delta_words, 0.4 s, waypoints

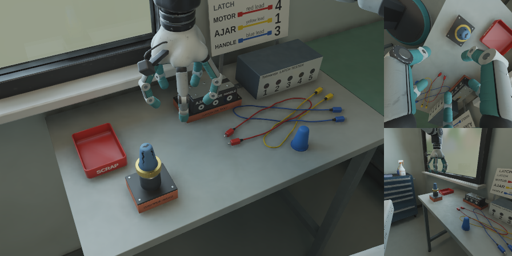R -23 423 547, 1 100 0, -10 0 99, 94, tips 0 -61 147, 49 -16 146, 31 42 146, -31 42 146, -49 -16 146. Base. Camera 702, 0 69 73, 100 0 0

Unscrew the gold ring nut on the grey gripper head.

R left 51 down 25 near 19 cw 32 open 10t500501500i508497501m504507501r496507501l492497501 B500500500
